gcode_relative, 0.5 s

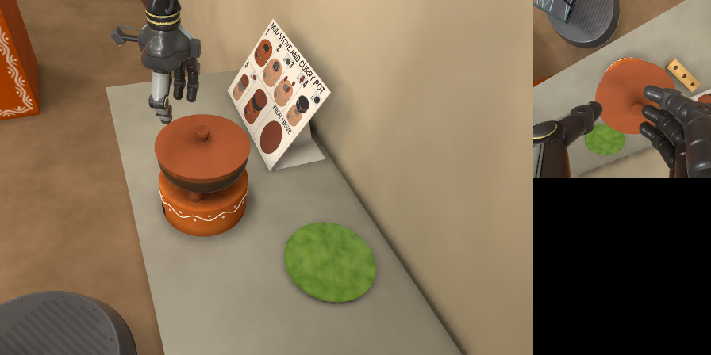R 484 -210 364, 1 0 -100, 90 44 1, 56, tips 0 -40 176, 30 38 178, 0 39 178, -30 38 178. Base. Camera -23 -756 923, 60 34 -73, 58 -81 9

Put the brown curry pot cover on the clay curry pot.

G91 G1 X-4.1 Y1.4 Z3.9 A0.0 B0.0 C0.0 S56.3
